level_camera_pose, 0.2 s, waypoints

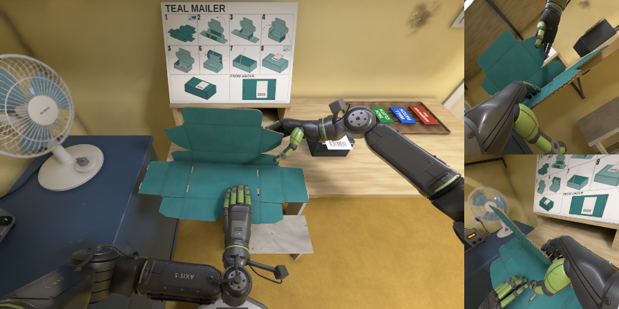R 102 428 394, -70 60 -38, -48 0 88, 61, tips 15 10 124, 22 87 126, 4 84 125, -13 85 122, -28 86 109. L 33 582 296, 4 70 72, -4 72 -69, 96, tips 28 21 116, 21 -108 123, 4 -110 125, -13 -107 121, -28 -104 102. Base. Head 0 49. Camera 1410, 0 75 66, 100 0 0
R526607348430560462452500588061t500500500i500500500m500500500r500500500l500500500 L508646324504570572496572431096t500500500i500500500m500500500r500500500l500500500 B500500500 E500500

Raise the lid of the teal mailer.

R526610341447577465439493579060i500497500l499499500 L508646324504570571496571430096i500502501 E503499
